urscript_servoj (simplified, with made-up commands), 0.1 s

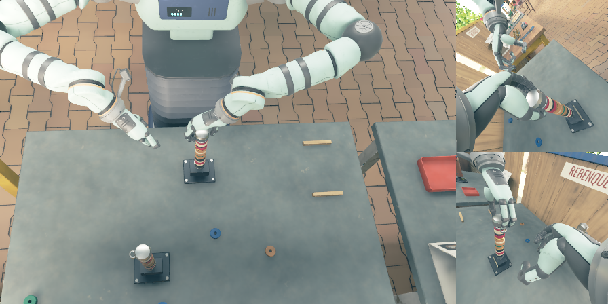R joints 64 75 -54 123 102 -53 57, 435 -121 273, -23 41 -88, 88 48 0, 28, tips 13 11 90, 13 67 92, 5 37 63. L joints 99 53 -87 110 113 -47 9, 432 8 259, -1 1 -100, -20 98 1, 39, tips 12 -15 105, 20 -67 105, 5 -66 105. Torso joints 264. Base. Camera 899 -54 1142, -42 13 -90, 9 99 10
right: servoj([1.1148, 1.3083, -0.9416, 2.1450, 1.7765, -0.9255, 0.9923])
right: rq_move(166)
right: set_thumb([0.013, 0.011, 0.090])
right: set_index([0.013, 0.067, 0.092])
right: set_middle([0.005, 0.037, 0.063])
left: servoj([1.7268, 0.9287, -1.5216, 1.9262, 1.9718, -0.8226, 0.1484])
left: rq_move(132)
left: set_thumb([0.012, -0.015, 0.105])
left: set_index([0.020, -0.067, 0.105])
left: set_middle([0.005, -0.066, 0.105])
set_torso([0.264])
set_base([0.000, 0.000, 0.0000])

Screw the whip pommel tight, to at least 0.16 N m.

right: servoj([1.1151, 1.3072, -0.9422, 2.1437, 1.7760, -0.9263, 0.9922])
right: rq_move(164)
right: set_thumb([0.012, 0.011, 0.090])
right: set_middle([0.005, 0.037, 0.062])
left: servoj([1.8634, 0.9281, -1.6618, 2.0645, 1.5104, -0.8038, 0.9715])
left: rq_move(129)
left: set_thumb([0.012, -0.013, 0.105])
left: set_index([0.020, -0.065, 0.105])
set_base([0.000, 0.000, 0.0002])
